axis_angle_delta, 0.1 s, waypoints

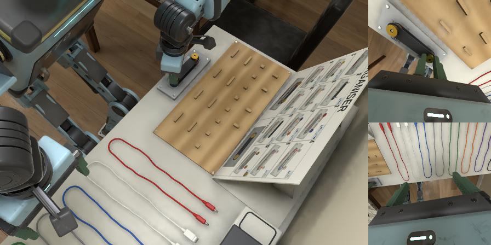R 425 -344 271, 0 1 -100, 0 -100 -1, 110. L 362 92 43, -1 0 -100, 38 -92 0, 18. Base. Camera 660 -363 813, -23 40 -89, 84 53 2

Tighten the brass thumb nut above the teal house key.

right position: 0.0 0.0 0.1; rotation: -0.97 0.07 -0.24 0.5
left position: 0.0 0.0 -0.1; rotation: -0.02 0.00 -1.00 27.9; gripper: 1.1
base: 0.1 0.0 0.0
